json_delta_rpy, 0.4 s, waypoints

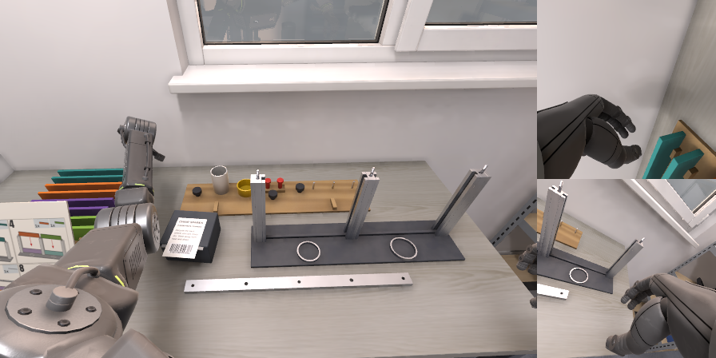R 488 -186 235, 1 2 -100, 100 9 1, 46, tips 12 10 105, 20 69 106, 5 69 106, -8 34 56, -18 33 50. L 455 770 117, -38 56 -74, -83 -56 0, 17, tips 13 -24 104, 20 -54 106, 5 -54 105, -8 -34 56, -18 -33 50. Base. Head 32 41. Camera 125 46 603, 63 40 -66, 53 -85 0

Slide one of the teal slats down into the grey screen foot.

{"right": {"position": {"x": 0.0, "y": -0.2, "z": -39.5}, "grip": 0.58, "thumb": {"thumb_x": 0.0, "thumb_y": -0.8, "thumb_z": 0.0}, "index": {"index_x": 0.0, "index_y": 0.9, "index_z": 0.0}, "middle": {"middle_x": 0.0, "middle_y": 0.1, "middle_z": 0.0}, "ring": {"ring_x": 0.0, "ring_y": 0.1, "ring_z": -0.1}, "little": {"little_x": 0.2, "little_y": -0.1, "little_z": 0.0}}, "left": {"position": {"x": -3.2, "y": 8.2, "z": -45.5}, "rotation": {"roll": -0.4, "pitch": -0.4, "yaw": 0.3}, "thumb": {"thumb_x": 0.2, "thumb_y": -0.6, "thumb_z": 0.5}, "index": {"index_x": 0.0, "index_y": -0.1, "index_z": 0.0}, "middle": {"middle_x": 0.0, "middle_y": -0.1, "middle_z": 0.1}, "ring": {"ring_x": 0.0, "ring_y": -0.1, "ring_z": -0.1}, "little": {"little_x": 0.3, "little_y": 0.0, "little_z": 0.1}}, "base": {"forward": 0.0, "left": -0.1, "turn_left": 0.0}}
